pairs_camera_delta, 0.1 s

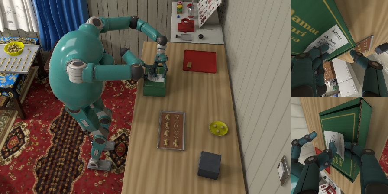R 23 -154 2196, 67 57 48, -74 43 51, 16, tips 0 -15 144, 12 18 147, -12 18 146. L 94 -147 2182, -8 99 14, 76 15 -64, 52, tips 0 36 146, 12 -34 146, -12 -34 147. Base. Camera 1573, 0 -70 -71

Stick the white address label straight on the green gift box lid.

R: position x=+0 y=-1 z=-1 grip=+9 thumb thumb_x=+0 thumb_y=-5 thumb_z=+1 index index_x=+0 index_y=+6 index_z=-1 middle middle_x=+0 middle_y=+2 middle_z=+0 | L: position x=-2 y=+1 z=+3 rotation rx=+0.1 ry=-0.1 rz=+0.1 grip=+6 thumb thumb_x=+0 thumb_y=+0 thumb_z=+0 index index_x=+0 index_y=-11 index_z=+1 middle middle_x=+0 middle_y=-1 middle_z=+0 | base forward=+0 left=+0 turn_left=+0.0
